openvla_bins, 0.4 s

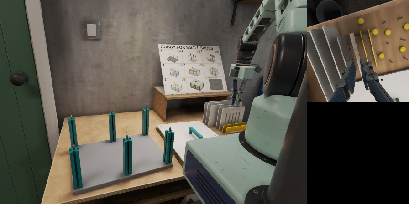R 415 -1 923, -4 94 33, 31 32 -89, 14. Base. Camera 453, 4 -94 -33

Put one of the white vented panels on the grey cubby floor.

128 147 135 128 128 128 26 128 128 128
